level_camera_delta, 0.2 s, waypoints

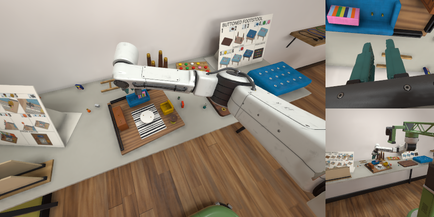R -176 435 398, -25 94 24, -70 0 -71, 22. Base. Head -20 57. Camera 559, 0 84 54, 100 0 0

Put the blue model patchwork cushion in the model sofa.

R470509501501481500499
